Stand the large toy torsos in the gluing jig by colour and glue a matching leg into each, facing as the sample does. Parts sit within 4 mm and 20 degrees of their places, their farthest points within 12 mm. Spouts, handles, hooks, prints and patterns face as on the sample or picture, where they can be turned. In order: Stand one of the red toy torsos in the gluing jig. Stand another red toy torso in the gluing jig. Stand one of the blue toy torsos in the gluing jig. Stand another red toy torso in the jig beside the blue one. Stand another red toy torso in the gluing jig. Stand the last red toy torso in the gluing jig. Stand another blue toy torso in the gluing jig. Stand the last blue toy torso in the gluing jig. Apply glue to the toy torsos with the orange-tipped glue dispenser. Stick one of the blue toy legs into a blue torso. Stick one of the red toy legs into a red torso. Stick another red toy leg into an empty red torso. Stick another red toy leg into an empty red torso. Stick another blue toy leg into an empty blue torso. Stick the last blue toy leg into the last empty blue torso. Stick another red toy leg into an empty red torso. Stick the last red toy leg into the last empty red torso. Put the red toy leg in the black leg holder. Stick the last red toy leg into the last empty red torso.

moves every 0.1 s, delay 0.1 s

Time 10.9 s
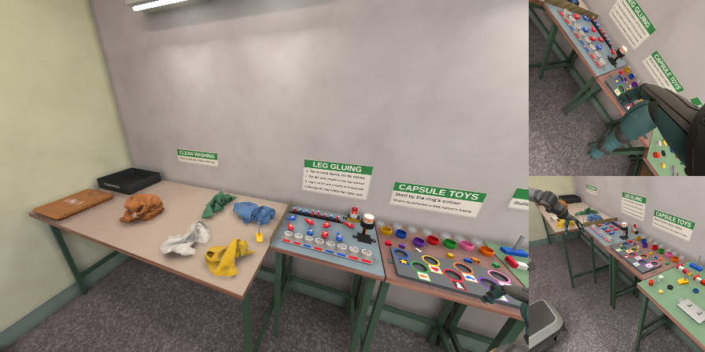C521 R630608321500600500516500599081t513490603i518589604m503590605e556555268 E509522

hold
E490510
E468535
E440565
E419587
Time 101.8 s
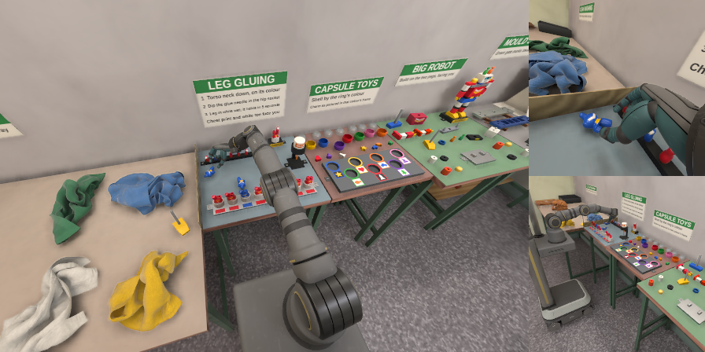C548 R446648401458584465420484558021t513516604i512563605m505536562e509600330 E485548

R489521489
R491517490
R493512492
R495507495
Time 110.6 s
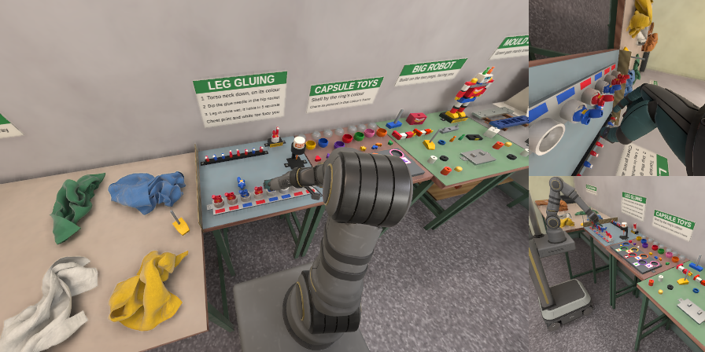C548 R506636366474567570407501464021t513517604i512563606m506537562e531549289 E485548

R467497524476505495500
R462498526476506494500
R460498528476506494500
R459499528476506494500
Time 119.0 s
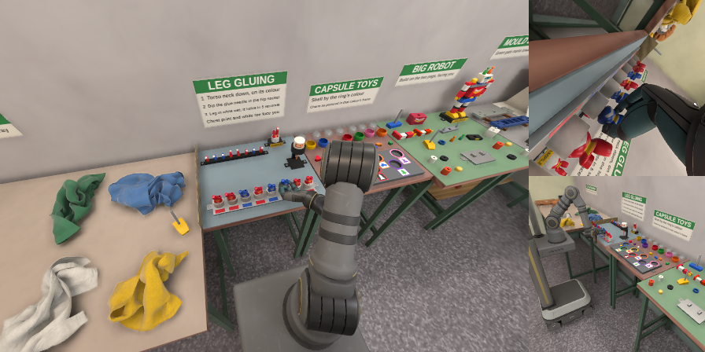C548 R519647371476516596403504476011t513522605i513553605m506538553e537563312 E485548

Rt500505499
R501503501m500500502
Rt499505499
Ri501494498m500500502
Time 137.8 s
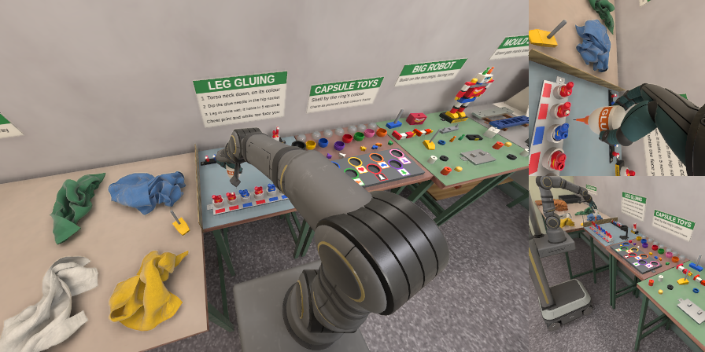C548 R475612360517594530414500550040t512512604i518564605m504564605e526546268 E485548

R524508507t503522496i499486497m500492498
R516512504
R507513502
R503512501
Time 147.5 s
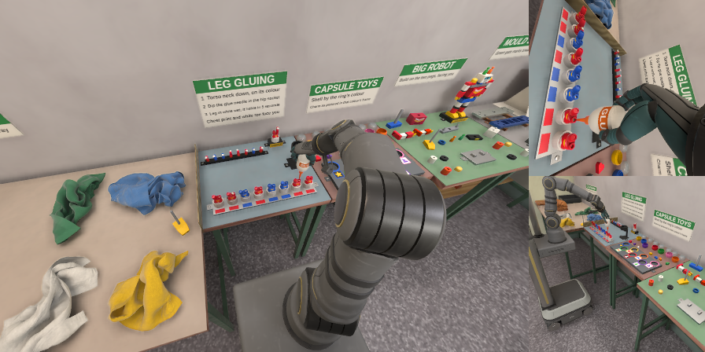C548 R534619374517594530414500550039t513512605i518564605m504564605e532547279 E485548

R507481502
R515484505
R523489507
R529496508
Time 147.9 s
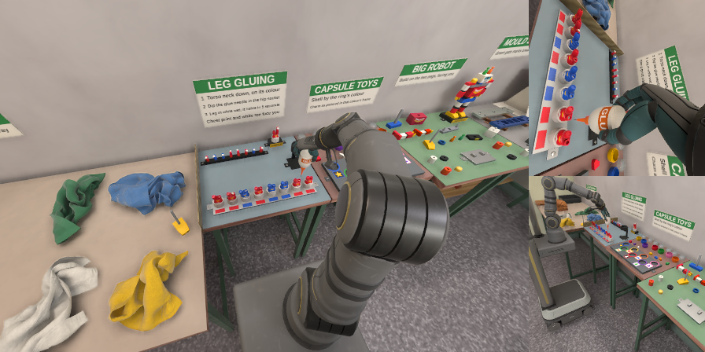C548 R536613375517594530414500550039t513512605i518564605m504564605e532547278 E485548

R531503509
R524508507
R515511505
R507510502
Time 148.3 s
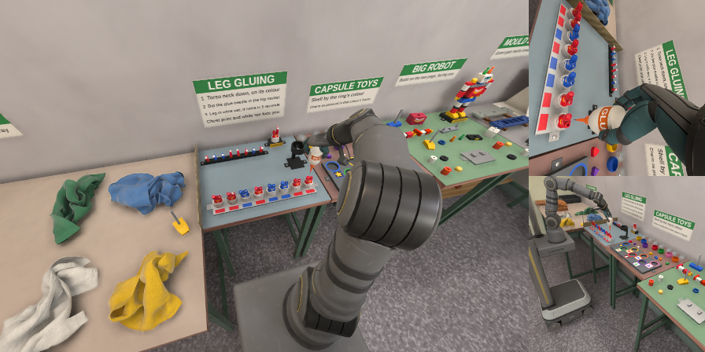C548 R545614377517594530414500550039t513512605i518564605m504564605e534548282 E485548

R503509501
R501508500
R500507500
R500506500
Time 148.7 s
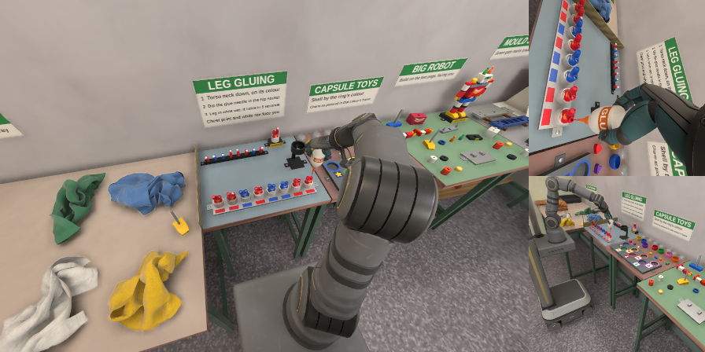C548 R546617378517594530414500550039t513512605i518564605m504564605e535548284 E485548

R500506500
R500505501
R500502501
R500496500
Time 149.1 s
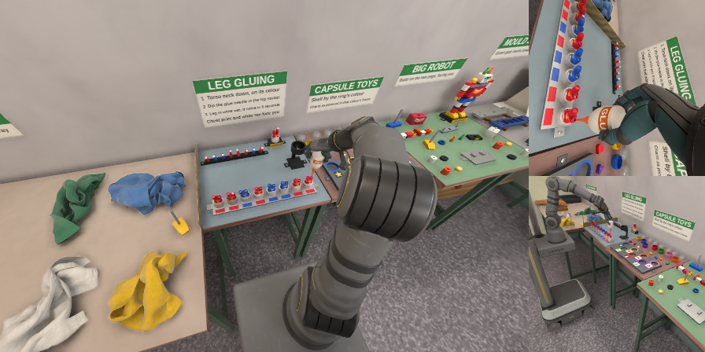C548 R546619378517594530414500550039t513512605i518564605m504564605e535548285 E485548

R500489500
R500481500
R500476501
R499472504
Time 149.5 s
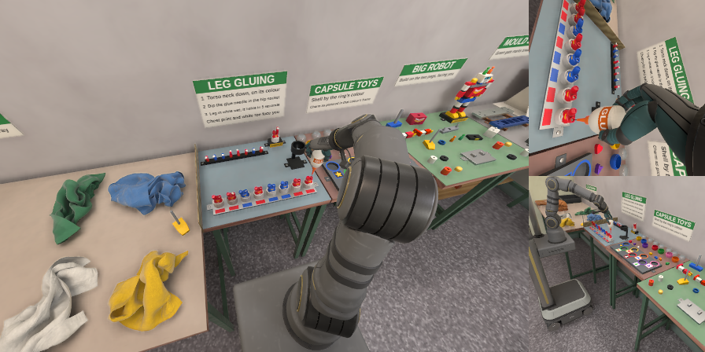C548 R546616378517594530414500550039t513512605i518564605m504564605e535548284 E485548

R498472507
R498478507
hold
hold
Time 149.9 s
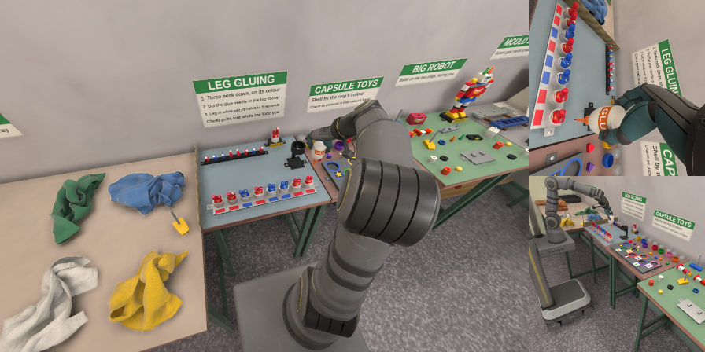C548 R546608379517594530414500550039t513512605i518564605m504564605e534548283 E485548

hold
hold
R500490501
R500482501
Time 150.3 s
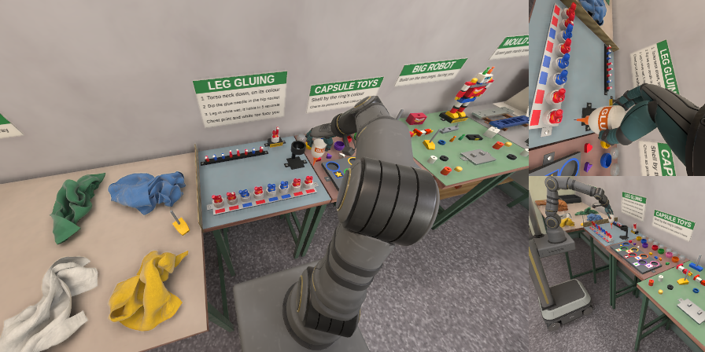C548 R546607380517594530414500550039t513512605i518564605m504564605e534548283 E485548

R499479504
R498484509
R494491519
R491496530499500500500
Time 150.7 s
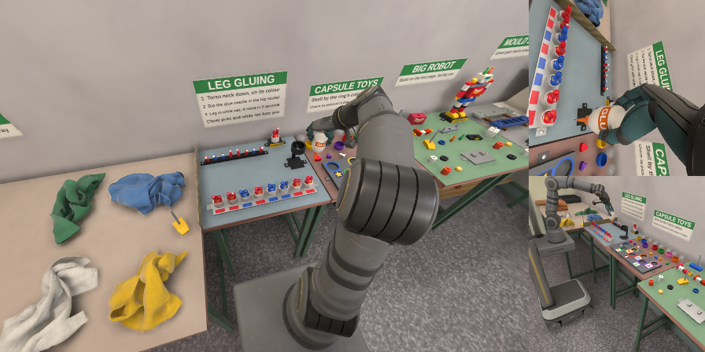C548 R545601381517594530414500550039t513512605i518564605m504564605e534548283 E485548

R487499543
R484499552
R483500556
R483500555500500500500
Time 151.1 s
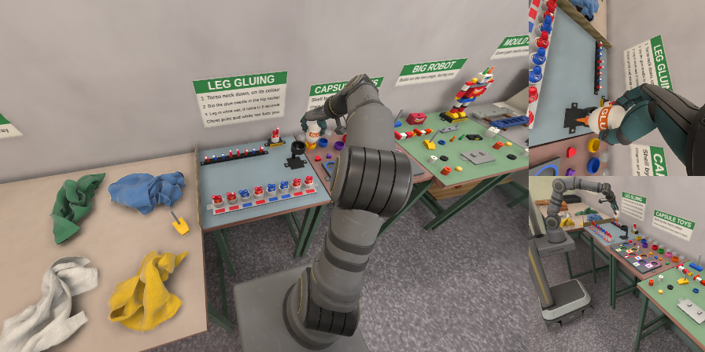C548 R541600394517594528414501550039t513512605i518564605m504564605e535551294 E485548

R485502548
R488504539
R492512526
R495519515500500499500
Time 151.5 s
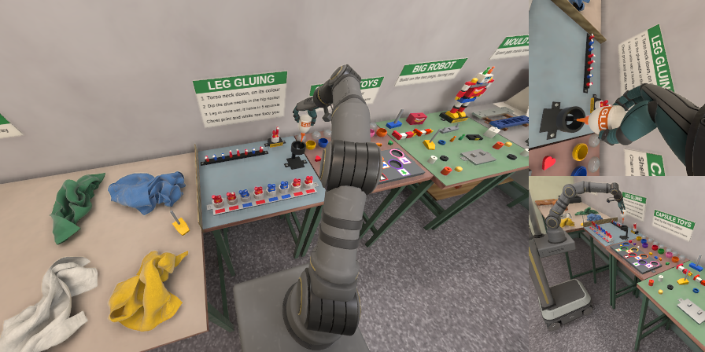C548 R537601409517594528414501550039t513512605i518564605m504564605e536560308 E485548

R498521506
R499521502
R500524501
R500529500
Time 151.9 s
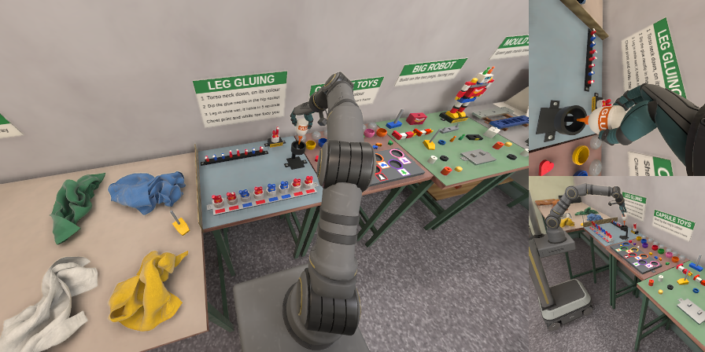C548 R536608412518594528414502550039t513512605i518564605m504564605e536562312 E485548

R500535500
R500538500
R500537500
R500532500
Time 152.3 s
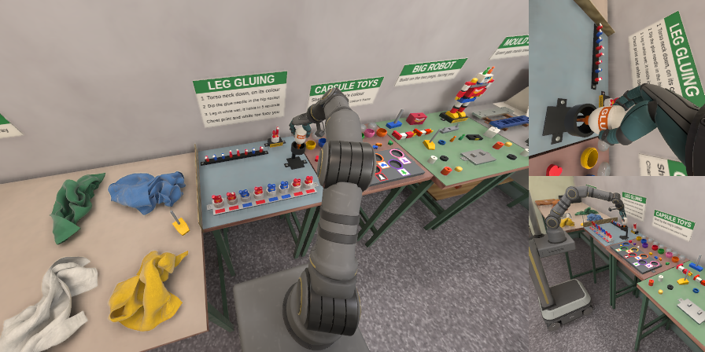C548 R536619412518594528414502550039t513512605i518564606m504564605e536563312 E485548

R500525500
R501518500
R501511500
R500506500
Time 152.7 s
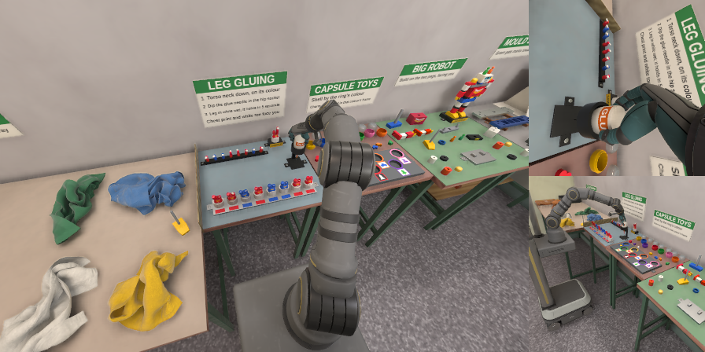C548 R536627412518594528414502550039t513512605i518564606m504564605e537564313 E485548

R500503500
hold
hold
hold
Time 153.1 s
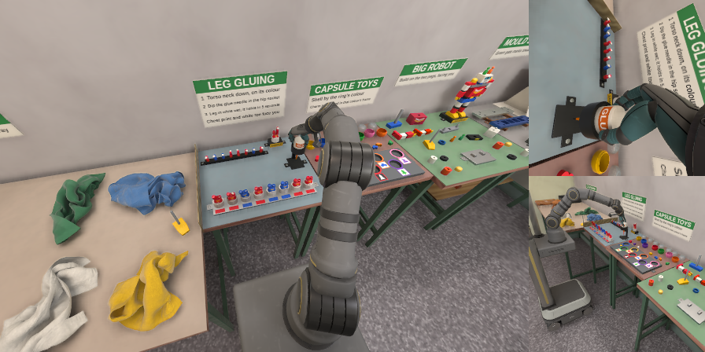C548 R536628412518594528414502550039t513512605i518564606m504564605e537564314 E485548

hold
hold
R501500499
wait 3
Rt501516497i499489498m500494498
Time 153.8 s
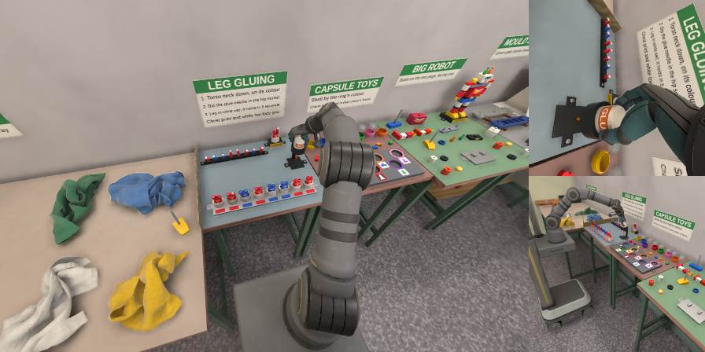C548 R536628412518594528414502550039t513512605i518564606m504564605e537564314 E485548

Rt500505500i500496500m500498500
Rt500499500i500501500m500501500
Rt500499500i500501500m500501500
Rt500498500i500502500m500502500
Rt500498500i500502500m500502500
Rt500495500i500505500m500506500
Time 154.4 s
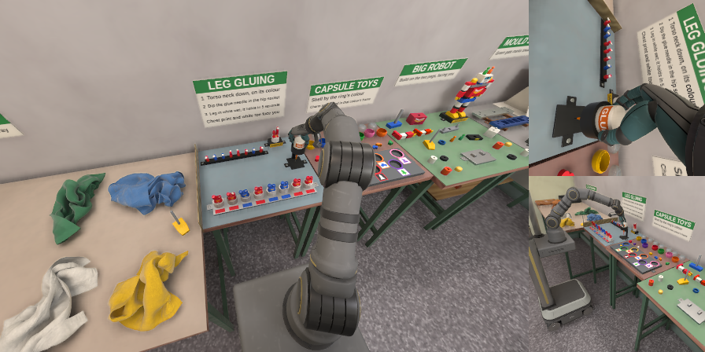C548 R536628412518594528414502550044t513511605i517567606m503566606e537564314 E485548

Rt500494500i500509500m500508500
Ri500506500
Rm500503500
R500497500
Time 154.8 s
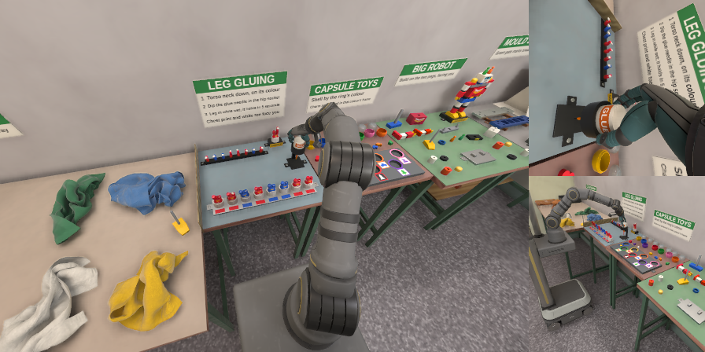C548 R536628412518594528414502550057t513505605i517575606m503574606e537564314 E485548

R500486500i500499500
R500474500
R500468500
R500470500
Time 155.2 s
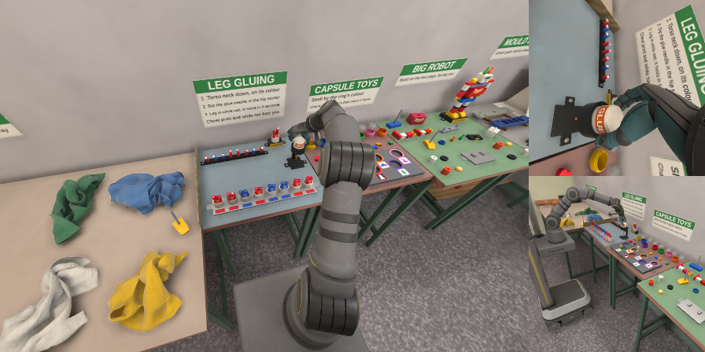C548 R536625412518594528414502550058t513504605i517574606m503574606e537564313 E485548

R501480500
R500489500
hold
hold
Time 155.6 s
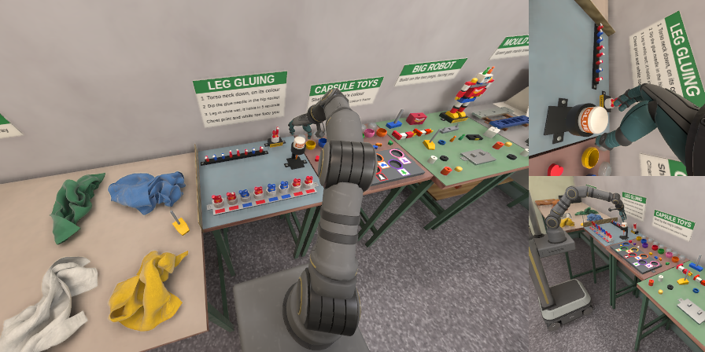C548 R536618412518594528414502550058t513504605i517574606m503574606e536563312 E485548

hold
hold
Rt500499500i500502500m500495499
Rt499494500i498507500m500481492
Rt500489499i497512499m501469477
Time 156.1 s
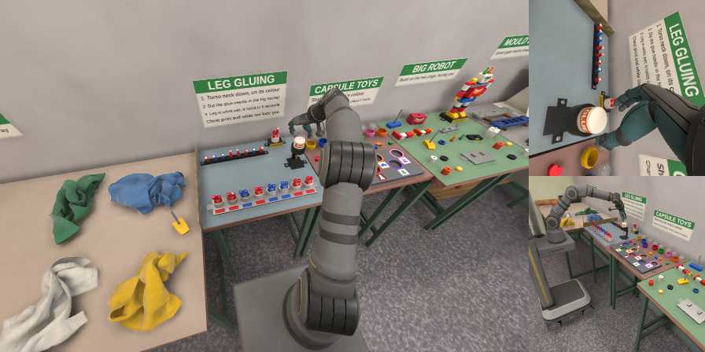C548 R536617412518594528414502550057t513502605i517577606m503567604e536563312 E485548

Rt500487498i496512498m502469466
Ri497508498m502481467
Rm501493479
hold
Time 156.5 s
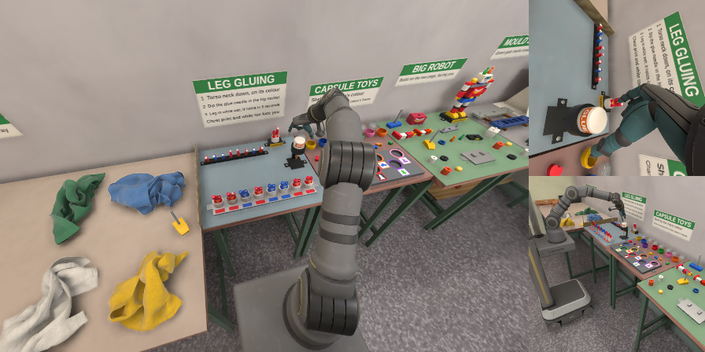C548 R536617412518594528414502550060t513491603i513588604m505537569e536563312 E485548

Rt500499500m500500496
hold
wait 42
R495500501500499500500t500509501i500490501
R488500501501498500500t500515501i500485501
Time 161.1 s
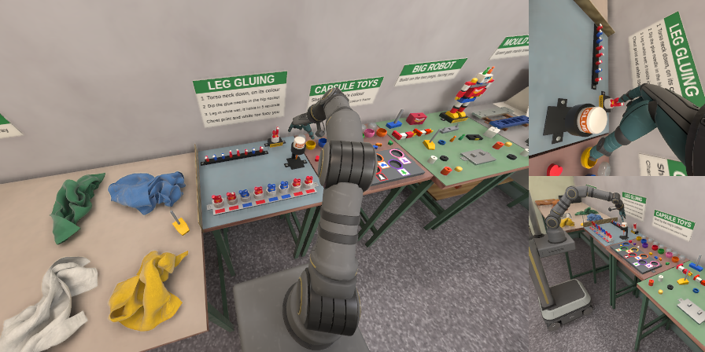C548 R536617412518594528414502550061t513490603i513589604m505537562e536563312 E485548

R475500501502497500500t500515501i500485501
R462499501502496500500t500512500i500487500
R449499501502496499500t500513500i500487500
R440500502502496499500t500513500i500488500
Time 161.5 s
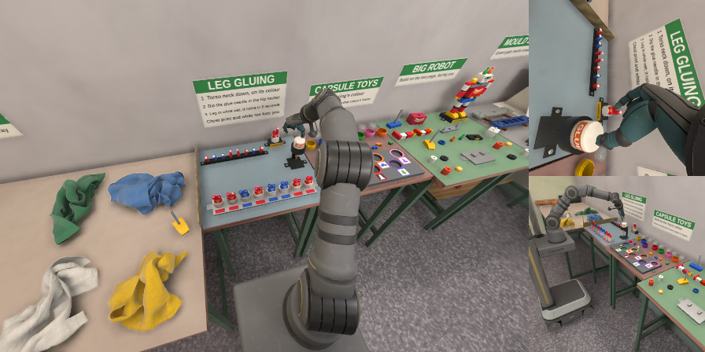C548 R527617412517594530412501547035t513506605i513570605m505537562e534562311 E485548

R435500502502496499500t500504500i500497500
R433500502503496500500t501511498i501490498m500500498
R432499502503495500500t500501500i500498500m500500501
R432500502503495500500t500503500m500500501
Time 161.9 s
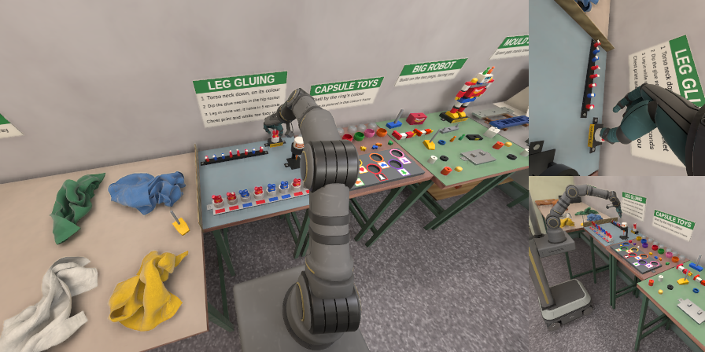C548 R507617413517593533410501544018t513518604i513559604m505537561e528562311 E485548

R432500502502495499500t500506499i500494499m500499500
R433500502502496499500t499501500i499500500m500500501
R433499501502496500500t500506499i500494499m500500499
R433500501503496500500t500497501i500504501m500500501e469516507
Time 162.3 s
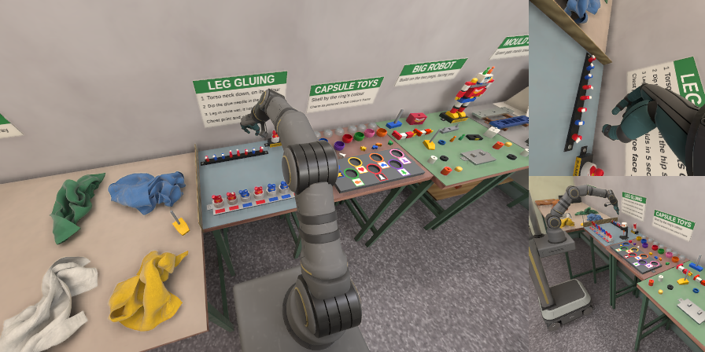C548 R485617414516592536408501539013t513521604i513557605m505536562e520564313 E485548

R432503501503496500500i500503501
R432508502503496499500
R434517502503495499500
R437526502503495500500
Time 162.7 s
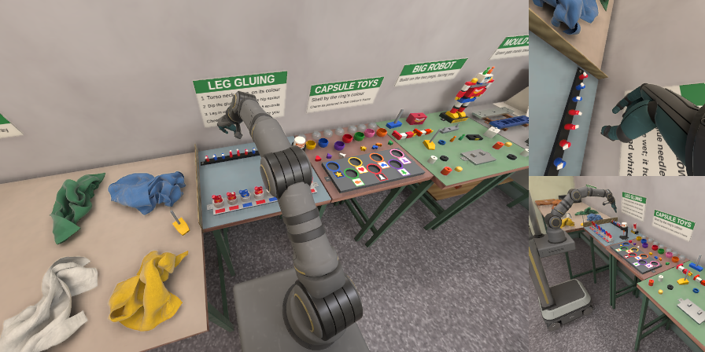C548 R463619414515591539406501535017t513519605i513560606m505536563e510570316 E485548

R446537501503495500500
R457544501502496500500
R472546500502496500500
R484541500502496500500
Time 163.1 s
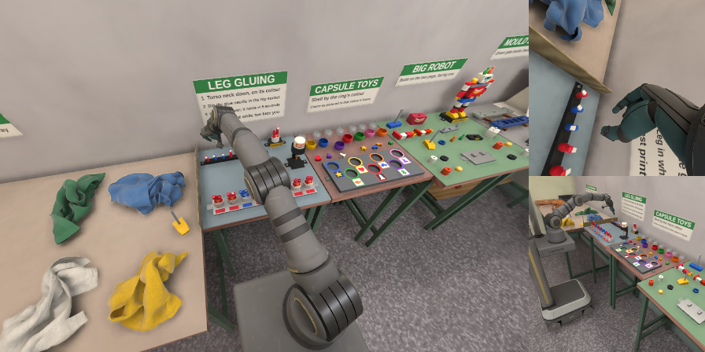C548 R446630415514590542405500530017t513519605i513560606m505536563e501582320 E485548

R493531500503496500500
R498521500
R500512500
hold
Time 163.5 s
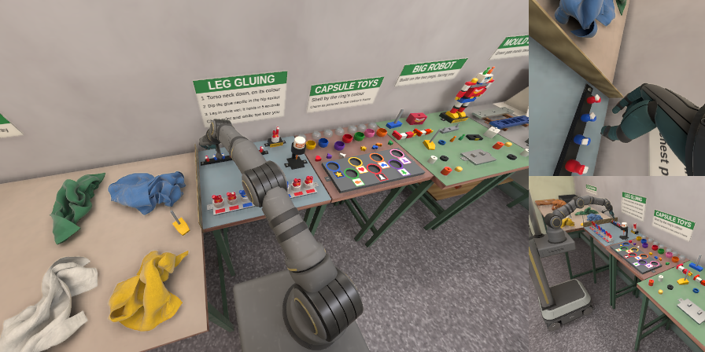C548 R443640415512588545404500526017t513519605i513560606m505536563e500586321 E485548

hold
hold
hold
R502506500500499500500t500501500i500499500
R503513500t500506499i500494499m500500499
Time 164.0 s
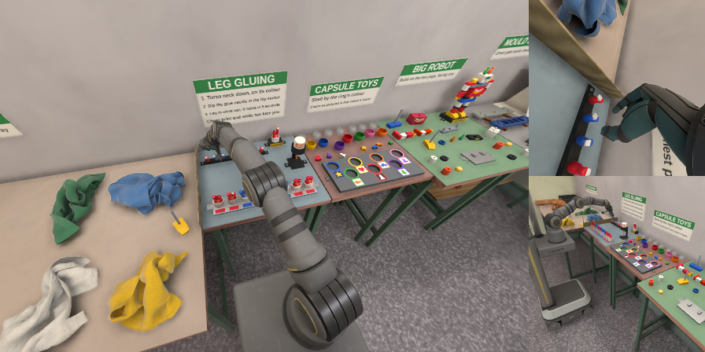C548 R443641415512588545403500526017t513519605i513560606m505536563e500586321 E485548

R503518500t500503500i500498500
R502519501500499500500t500507499i500494499
R501515500t500499500i500501500
R501511500
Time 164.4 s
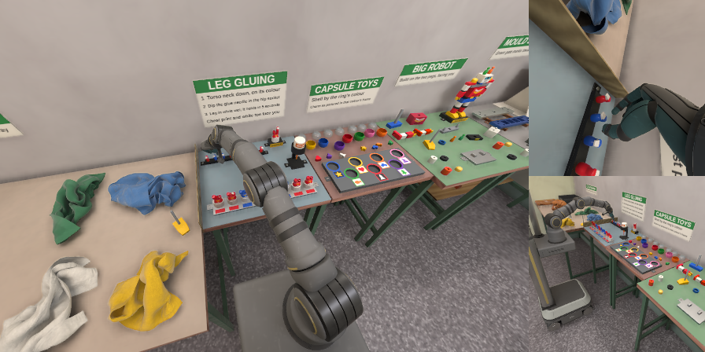C548 R444646415512588546403500525011t513523604i513556605m505536562e500588322 E485548

R501506500m500500501
hold
hold
hold
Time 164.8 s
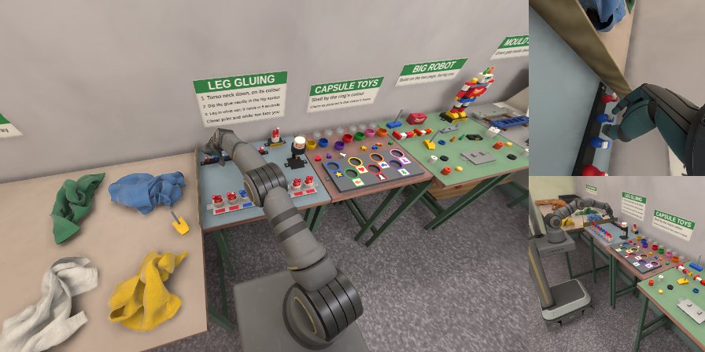C548 R444649415512588546403500525013t513521604i513557605m505536562e500589323 E485548

hold
Rt500505500i500496500
hold
Ri500496500
Rt500504500i500496500
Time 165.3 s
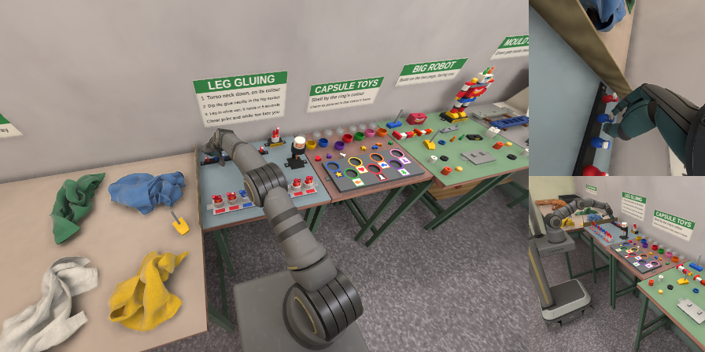C548 R444649415512588546403500525008t513525604i513554605m505536563e500589323 E485548

Rt500503500i500496500
Rt500503500i500495500
Rt500504500i500495500
hold
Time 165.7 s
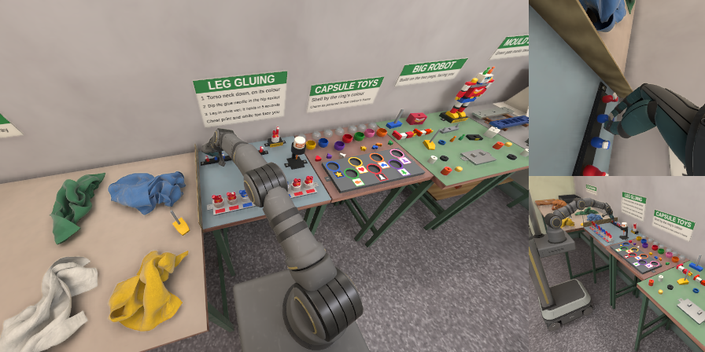C548 R444649415512588546403500525003t513528604i513550606m505536563e500589323 E485548

Rt500502499i501497499m500500499
Rt500504499i501495498m500500498
R500498500t500506498i501494498m500500497
R500494500
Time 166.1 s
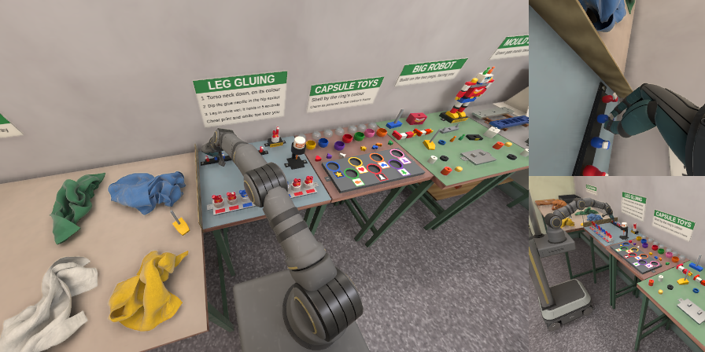C548 R444649415512588546403500525002t513528604i514549605m505536561e501589323 E485548

R501487500m500500497
R501479500
R501470500500499499500
R501462500500497499500t501505499m500500498
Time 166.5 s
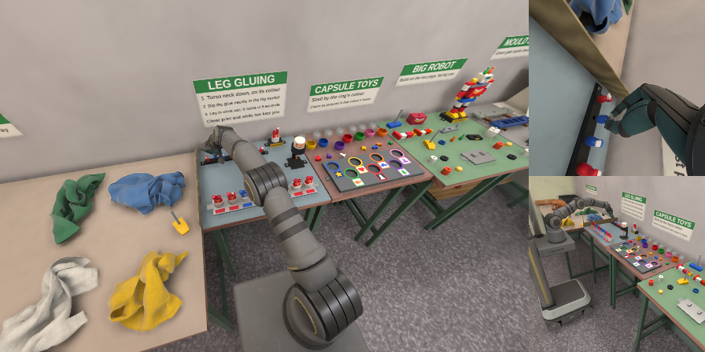C548 R444645415512588546403500525001t512529604i513549606m505536558e501588322 E485548

R503460497500494498500
R506462493500491498500
R513469483499490497500
R522480472499489497500
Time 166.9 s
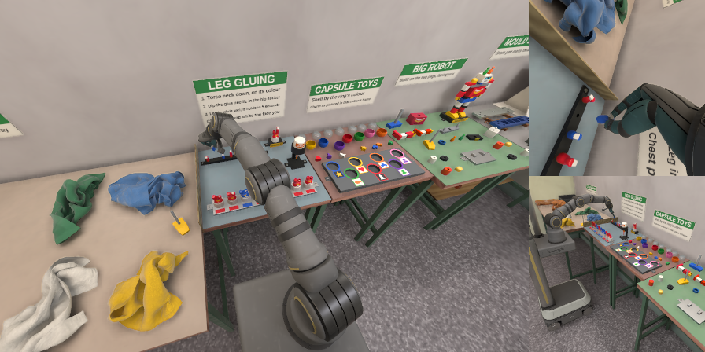C548 R444633414510588546402502518001t513529605i513549605m505536557e502584321 E485548

R531489459500489497500e527445472
R537495447500488497500e533442464
R542498440500488497500
R544500437499489496500
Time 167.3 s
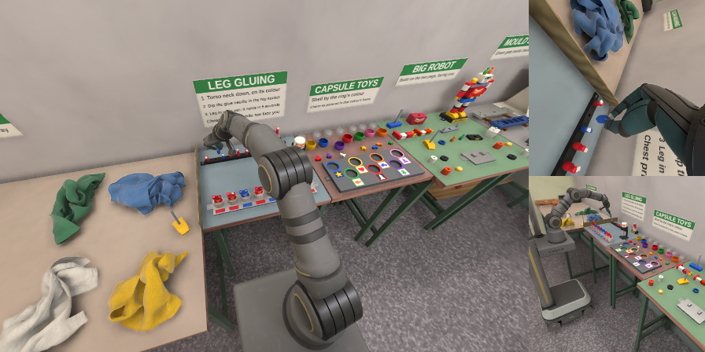C548 R454629401507588548400505505001t513529605i513549605m505536557e510569314 E485548

R545500436499489496500
R545501436499489496500
R545501437499488496500
R544501439499488496500
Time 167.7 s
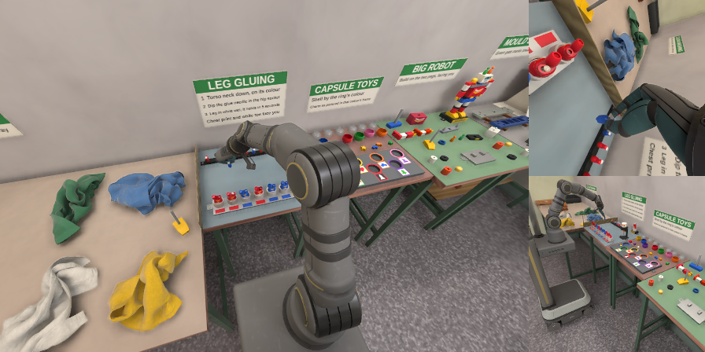C548 R468629381504587548401509493001t513529605i513549605m505536557e521554300 E485548

R539502446499488497500
R532504456499489497500
R523507469499490497500
R514510482499491497500
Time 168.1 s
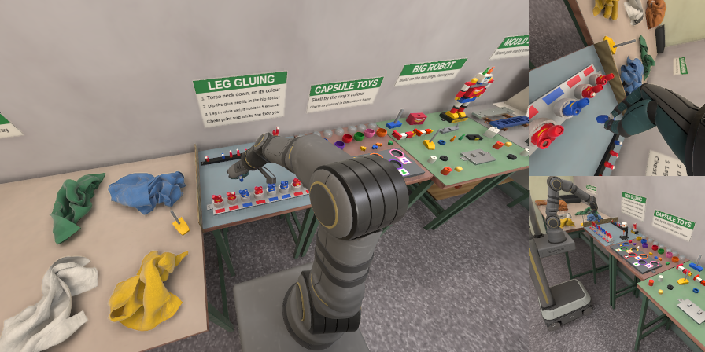C548 R479630364501587549403512480001t513529605i513549605m505536557e527548285 E485548

R507510492499493498500
hold
hold
hold
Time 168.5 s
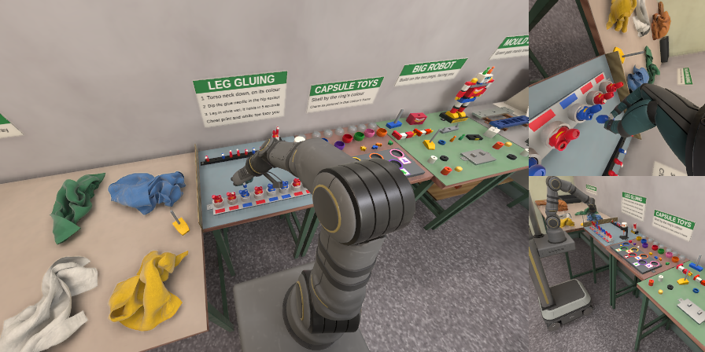C548 R482633361499588548405514473001t513529605i513549605m505536557e527548283 E485548

hold
R500505501
R500510501
R500512500
R500510500
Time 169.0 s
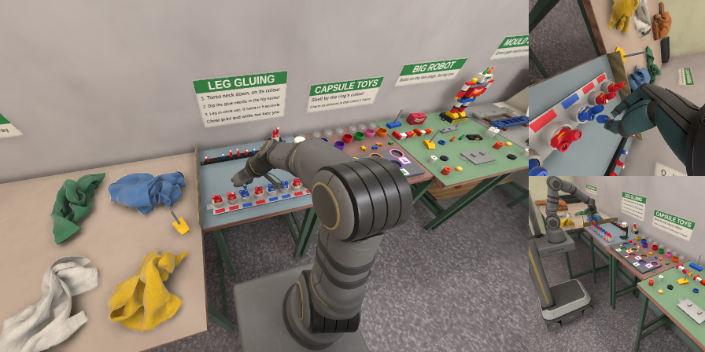C548 R482634361500588548405514473001t513529605i513549605m505536557e527548284 E485548

R500507500
R501506501t502506499
R501505501
R502504501
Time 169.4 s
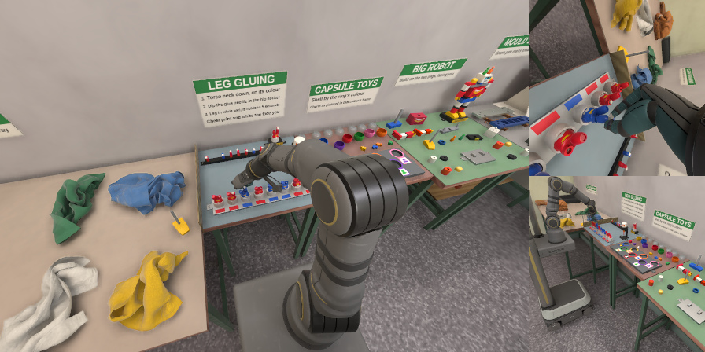C548 R482637361500588548405514473001t513529605i513549606m505536557e527548286 E485548

R503503501499500503500
R505501502498500506500
R506500502498500508500
R506500502498500508500
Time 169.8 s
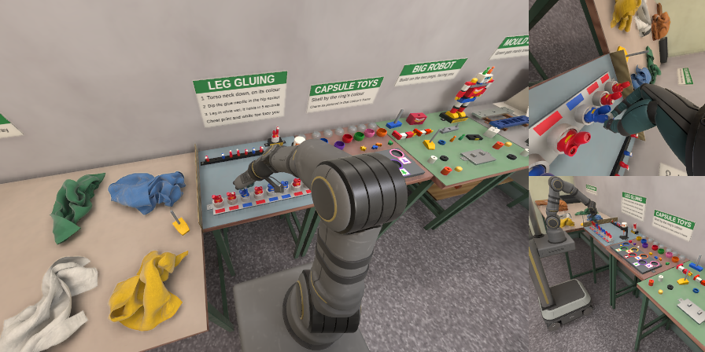C548 R483638361495588547404509473001t514529605i513549606m505536557e528549287 E485548

R505500502499500506500
R503500501499500504500
hold
hold
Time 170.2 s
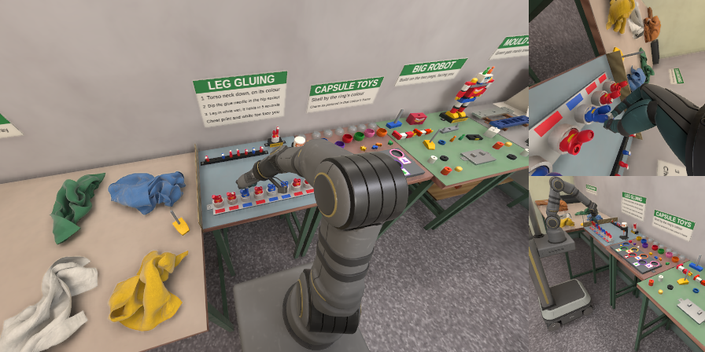C548 R484638361491588546404504473001t514529605i513549606m505536557e528549288 E485548

hold
Rt500504499i500496499
Rt500501500i500499500
Rt500499500i500501500
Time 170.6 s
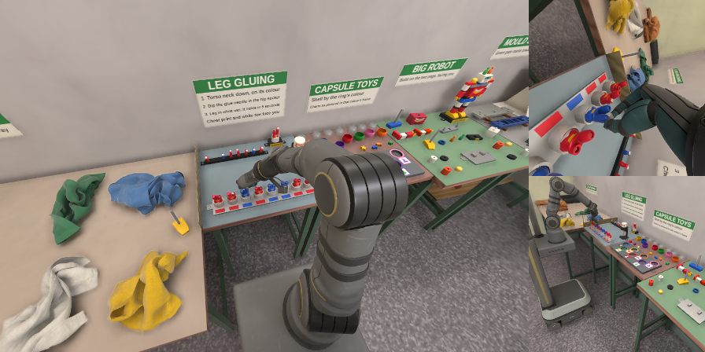C548 R484638361490588546404504473001t514529605i513549606m505536557e529549288 E485548

Rt500499500i500501500
Rt500498500i500502500
Rt500497500i500503500
Rt500494500i499505500m500500501
